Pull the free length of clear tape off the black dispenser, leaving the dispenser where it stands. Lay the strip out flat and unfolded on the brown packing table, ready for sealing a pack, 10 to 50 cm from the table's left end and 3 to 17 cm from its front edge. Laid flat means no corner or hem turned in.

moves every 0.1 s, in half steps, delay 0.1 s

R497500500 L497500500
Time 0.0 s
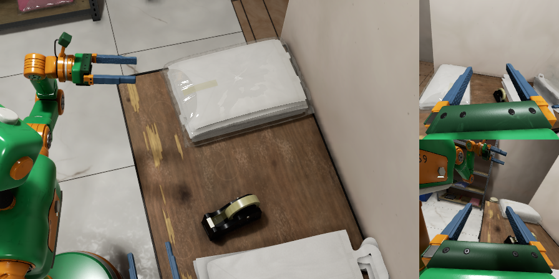C562 R474821345475507597595484525080e438823280 L463784447600508504507458410080e400829450

L504506495498502501500
L510516487497506502500
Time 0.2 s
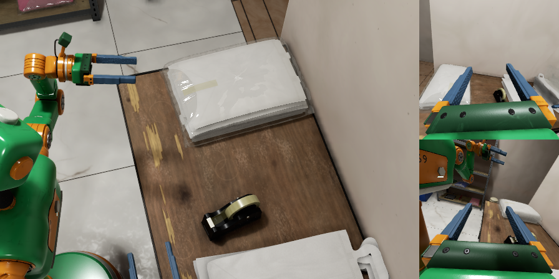C562 R474821345475507597595484525080e438823280 L463784447600508504507458410080e400829450

L528536477495512506500
L545558466492518509497
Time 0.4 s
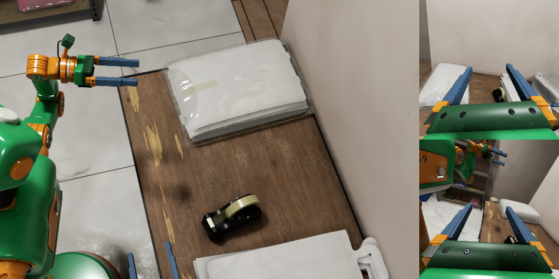C562 R474821345475507597595484525080e438823280 L466788445599510499504456410080e400832449

L553574455488522511500
L557582447488524514500
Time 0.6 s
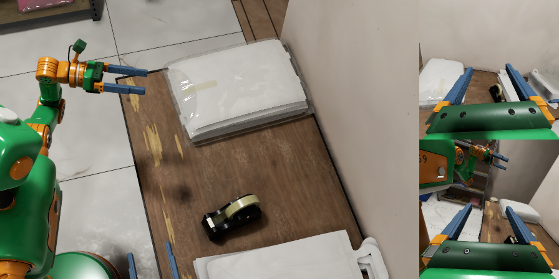C562 R474821345476507597595484525080e438823280 L472795441599514492499453412077e400836445

L558584444486524515500
L556584445486524515497
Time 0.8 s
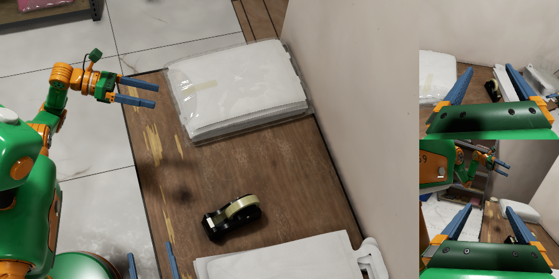C562 R474821345476507597595484525080e438823280 L477802436597517485495450414077e400838443

L556584448488524517500
L556584448490524517500
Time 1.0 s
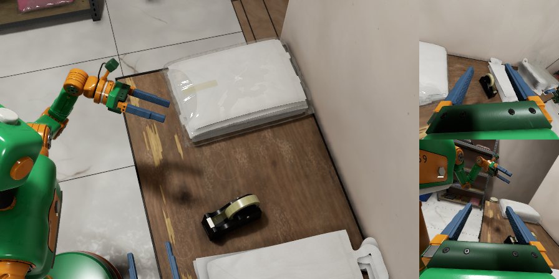C562 R474821345476507597595484525080e438823280 L485813429594522473490444418074e401841439

L555586446490524517500
L553586447489524518496
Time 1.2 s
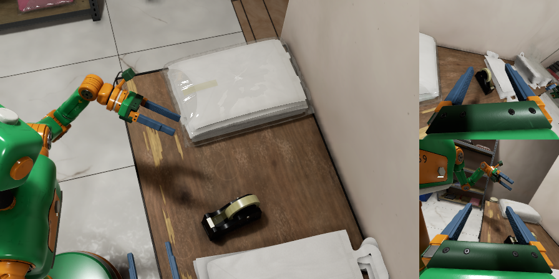C562 R474821345476507597595484525080e438823280 L491822424590527464486440421074e403842438

L553586447490524520500
L552586446490524523500
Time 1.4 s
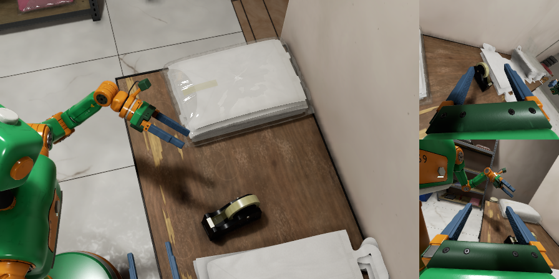C562 R474821345476507597595484525080e438823280 L496829420586530458484437424070e404843437

L549586445490522523500
L549584445491520524495
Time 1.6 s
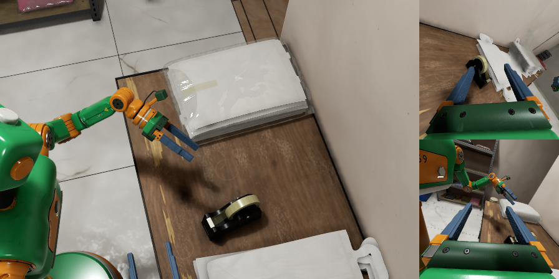C562 R474821345476507597595484525080e438823280 L503840412577535447483432429070e412842436

L547586442492520526500e569496475
L544586442492518529496
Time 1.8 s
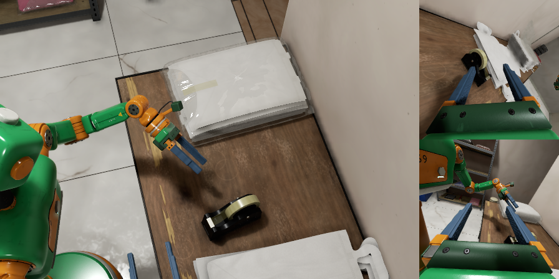C562 R474821345476507597595484525080e438823280 L508849406570540440484428432065e419842434

L535580441493514530500
L525572443494510532500
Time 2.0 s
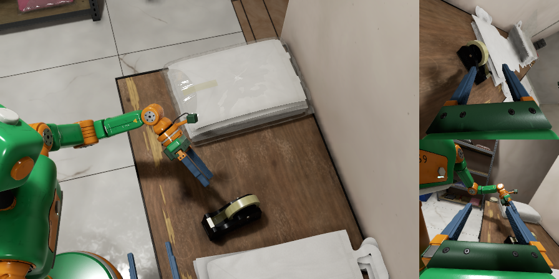C562 R474821345476507597595484525080e438823280 L511856402563544436486425435061e422842432

L513556455495506529500
L504534472498502521500
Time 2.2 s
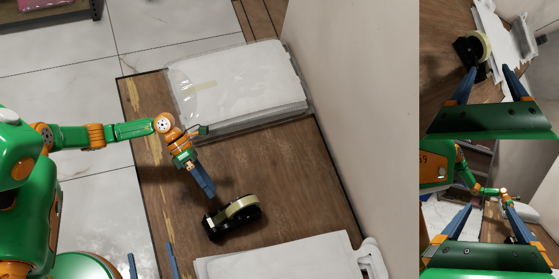C562 R474821345476507597595484525080e438823280 L514864395554550432494422438061e431839428

L499516488500500513500
hold
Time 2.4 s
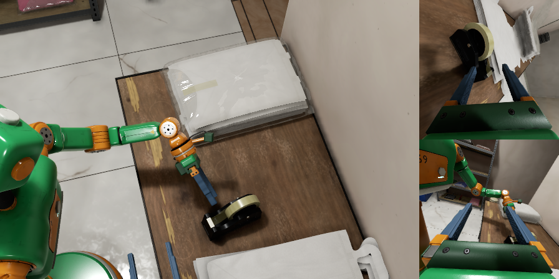C562 R474821345475507597595484525080e438823280 L514866393551553432498422438061e432839427

L497500500
hold
